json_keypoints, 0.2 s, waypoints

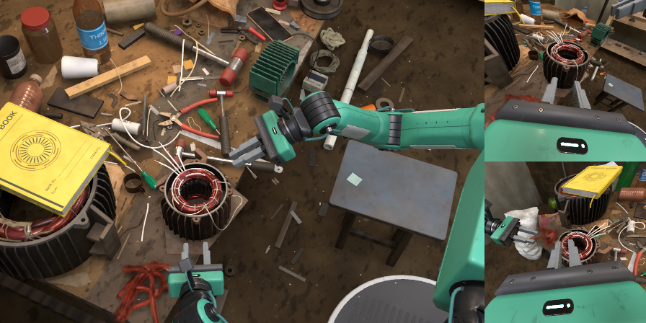R 617 -6 259, 66 59 -47, 67 -74 -1, 13. L 626 187 156, 43 -81 -39, -88 -47 1, 32. Camera 342 660 1339, 20 -51 -83, -91 -41 3
{"right": {"points": [538.3, -77.2, 315.1, 605.9, 6.2, 259.0, 628.0, -18.4, 258.7]}, "left": {"points": [573.7, 284.1, 203.6, 602.6, 174.5, 156.3, 648.5, 199.2, 156.0]}}

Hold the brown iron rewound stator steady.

{"right": {"points": [545.2, -41.4, 289.0, 610.9, 41.6, 230.2, 633.2, 17.2, 229.9]}, "left": {"points": [585.7, 263.8, 186.3, 613.9, 154.4, 138.1, 660.0, 178.7, 138.0]}}
